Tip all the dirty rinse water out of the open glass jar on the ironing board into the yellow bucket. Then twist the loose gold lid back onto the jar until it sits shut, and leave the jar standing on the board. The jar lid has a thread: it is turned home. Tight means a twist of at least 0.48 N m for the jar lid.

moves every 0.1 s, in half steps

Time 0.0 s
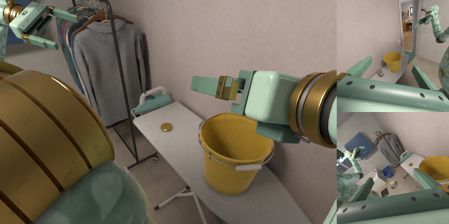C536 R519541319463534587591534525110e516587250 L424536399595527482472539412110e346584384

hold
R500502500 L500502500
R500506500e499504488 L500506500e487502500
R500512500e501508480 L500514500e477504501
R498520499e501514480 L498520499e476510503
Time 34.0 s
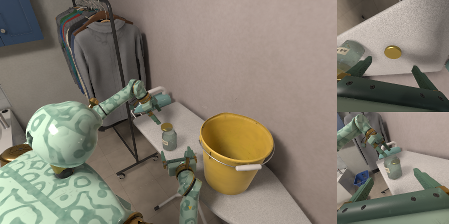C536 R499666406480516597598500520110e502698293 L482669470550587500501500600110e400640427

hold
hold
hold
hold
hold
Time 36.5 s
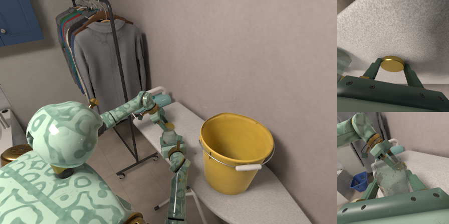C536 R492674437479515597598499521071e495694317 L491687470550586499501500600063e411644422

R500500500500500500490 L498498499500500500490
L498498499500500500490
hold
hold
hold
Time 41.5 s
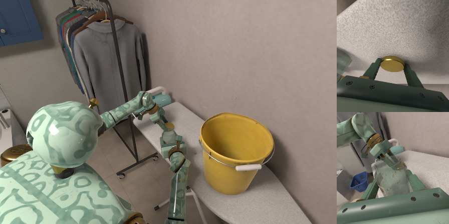C536 R492674437479515597598499521070e495694317 L491687470550587499501500600063e410644422

hold
hold
hold
hold
hold
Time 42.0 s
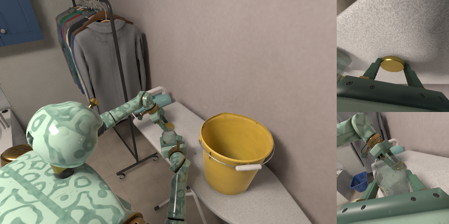C536 R492674437479515597598499521070e495694317 L491687470550587499501500600063e410644422

hold
hold
hold
hold
hold
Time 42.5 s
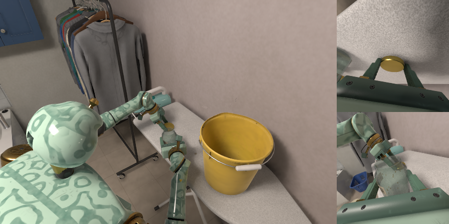C536 R492674437479515597598499521070e495694317 L491687470550587499501500600063e410644422

hold
hold
hold
hold
hold
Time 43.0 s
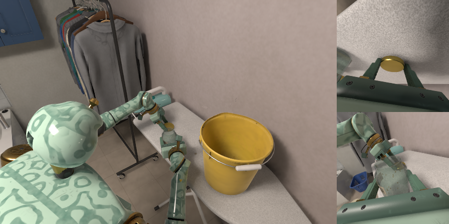C536 R492674437479515597598499521070e495694317 L491687470550587499501500600063e410644422

hold
hold
hold
hold
hold
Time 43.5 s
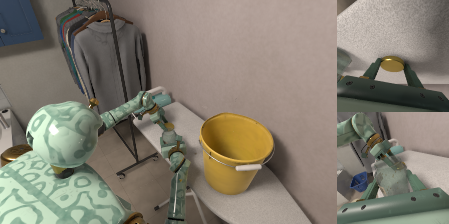C536 R492674437479515597598499521070e495694317 L491687470550587499501500600063e410644422

hold
hold
hold
hold
hold
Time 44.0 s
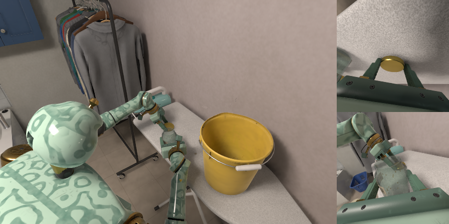C536 R492674437479515597598499521070e495694317 L491687470550587499501500600063e410644422

hold
hold
hold
hold
hold
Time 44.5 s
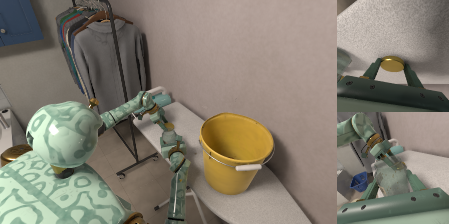C536 R492674437479515597598499521070e495694317 L491687470550587499501500600063e410644422

hold
L501492498
L501484498
L500474500
L500470500
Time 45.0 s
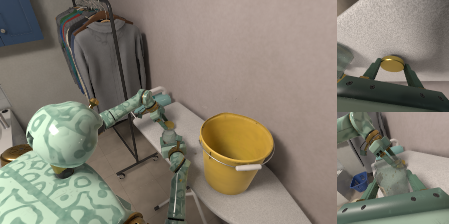C536 R492674437479515597598499521070e495694317 L491683470550587499501500600063e410643422

L498470499
L498474499
L500486500
L501496498
hold
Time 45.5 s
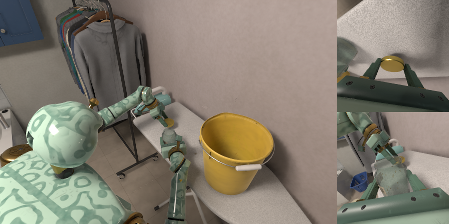C536 R492674436479515597598499521070e494694317 L491679470550587499501500600063e410641423

hold
hold
hold
hold
hold
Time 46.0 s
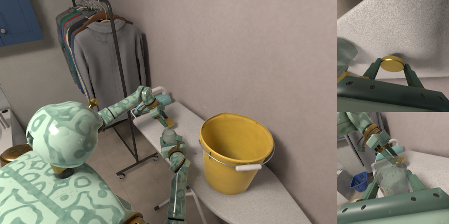C536 R492674437479515597598499521070e495694317 L491679470550587499501500600063e410641423

hold
hold
hold
hold
hold
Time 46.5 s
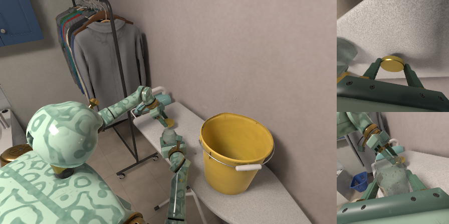C536 R492674437479515597598499521070e495694317 L491679470550587499501500600063e410641423

hold
hold
hold
hold
hold
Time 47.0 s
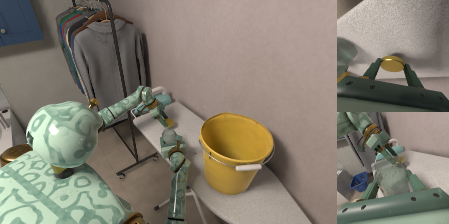C536 R492674437479515597598499521070e495694317 L491679470550587499501500600063e410641423

hold
hold
hold
hold
hold
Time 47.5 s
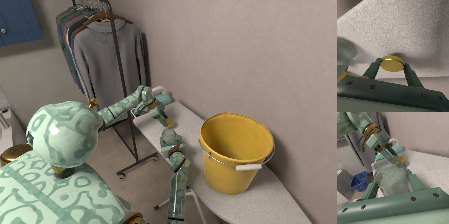C536 R492674437479515597598499521070e495694317 L491679470550587499501500600063e410641423

hold
hold
hold
hold
hold
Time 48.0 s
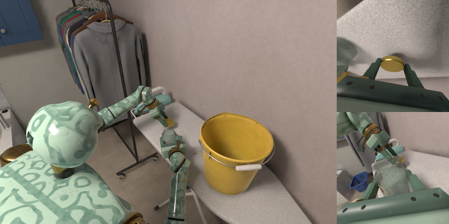C536 R492674437479515597598499521070e495694317 L491679470550587499501500600063e410641423

hold
hold
hold
hold
hold
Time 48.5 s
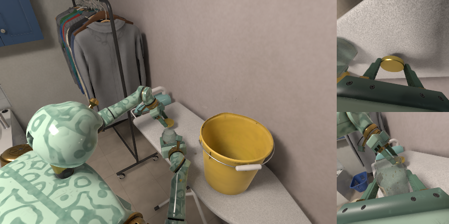C536 R492674437479515597598499521070e495694317 L491679470550587499501500600063e410641423

hold
hold
hold
hold
hold
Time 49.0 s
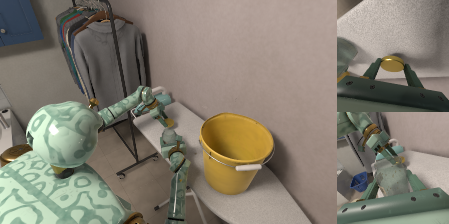C536 R492674437479515597598499521070e495694317 L491679470550587499501500600063e410641423

hold
hold
hold
hold
L500496500
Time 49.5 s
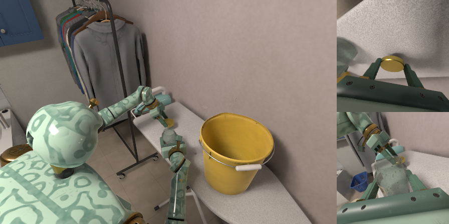C536 R492674437479515597598499521070e495694317 L491679470550587499501500600063e410641423

L499488497
L499476493
L500456491
L500438487500498500500
L502422479500496500500
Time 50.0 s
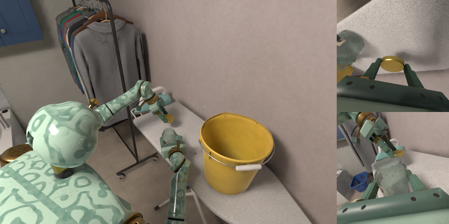C536 R492674437479515597598499521070e495694317 L491668468550587500500500600063e408638425

L501416471500492500500
L503426452500490500500
L502444431500490500500e472494510
L503472418500492500500
L503490409498492499500
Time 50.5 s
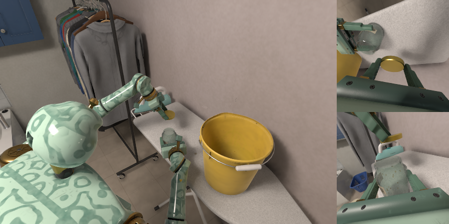C536 R492674436479515597598499521070e495694317 L492653451550586505491499600063e402635427

L504498407497494501500
L504502414
L503512434500500500500
L501522455
L501524476498500499500
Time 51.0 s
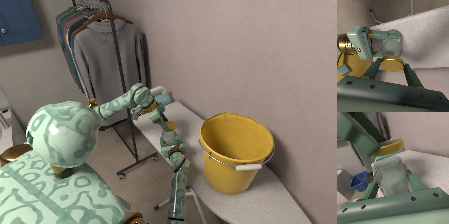C536 R492674436479515597598499521070e494694317 L492656433550587506489499599063e401640427

L501522489
L500512496
hold
hold
hold
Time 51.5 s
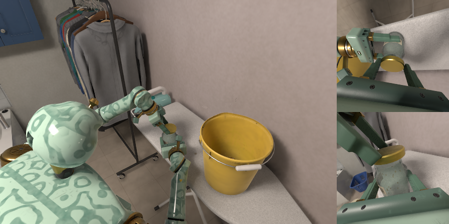C536 R492674436479515597598499521070e494694317 L492658432550586506489500599063e400643426

hold
L501500498
hold
L500500500
hold
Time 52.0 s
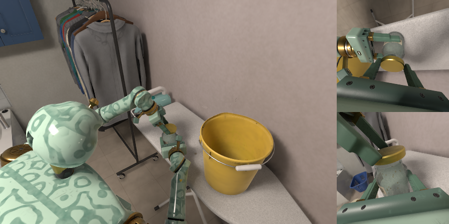C536 R492674436479515597598499521070e494694317 L493659432550586506489500599063e400643426

hold
hold
hold
L497502496
L495506493
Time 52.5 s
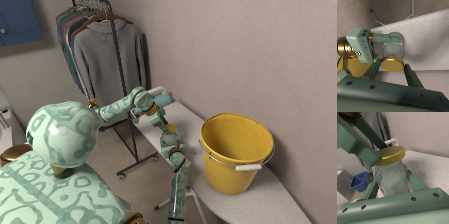C536 R492674436479515597598499521070e494694317 L492659432550586506489500599063e400643426

L496510495
L498512499
L500514500
L500514500
hold
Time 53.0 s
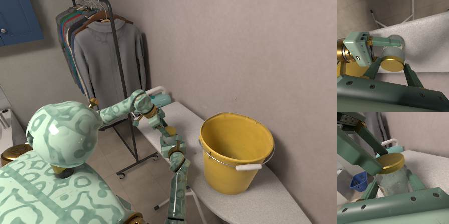C536 R492674436479515597598499521070e494694317 L492662432550586505489500599063e399645426

L500502500
hold
hold
hold
hold
